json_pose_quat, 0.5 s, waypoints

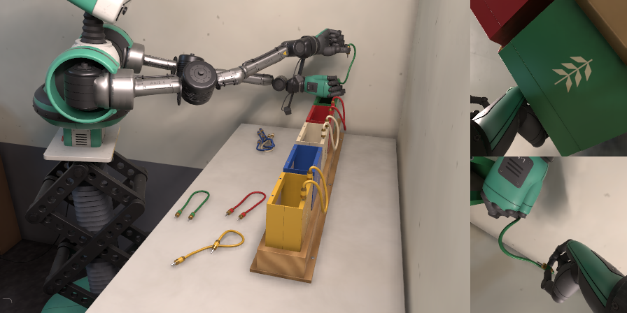R 840 21 353, 98 -21 -2, 21 98 2, 0, tips 18 35 106, 19 56 108, 7 45 63, -10 43 56, -22 42 51. L 857 110 191, 96 29 -3, -29 95 -4, 0, tips 17 -36 105, 19 -56 107, 6 -45 63, -10 -43 56, -22 -42 51. Base. Camera 275 -1361 641, 12 90 -42, 99 -14 -1
{"right": {"position": [0.840, 0.021, 0.353], "rotation": [0.696, 0.082, 0.710, -0.069], "gripper": 0.000, "thumb": [0.018, 0.035, 0.106], "index": [0.019, 0.056, 0.108], "middle": [0.007, 0.045, 0.063], "ring": [-0.010, 0.043, 0.056], "little": [-0.022, 0.042, 0.051]}, "left": {"position": [0.857, 0.110, 0.191], "rotation": [0.689, -0.120, 0.709, 0.090], "gripper": 0.000, "thumb": [0.017, -0.036, 0.105], "index": [0.019, -0.056, 0.107], "middle": [0.006, -0.045, 0.063], "ring": [-0.010, -0.043, 0.056], "little": [-0.022, -0.042, 0.051]}, "base": [0.000, 0.000, 0.000]}

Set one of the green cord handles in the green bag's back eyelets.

{"right": {"position": [0.842, 0.022, 0.352], "gripper": 0.001, "thumb": [0.020, 0.049, 0.100], "index": [0.022, 0.042, 0.098], "little": [-0.021, 0.041, 0.052]}, "left": {"position": [0.858, 0.111, 0.186], "rotation": [0.687, -0.117, 0.711, 0.093], "thumb": [0.020, -0.049, 0.098], "index": [0.022, -0.043, 0.099], "ring": [-0.010, -0.044, 0.055], "little": [-0.021, -0.042, 0.051]}}
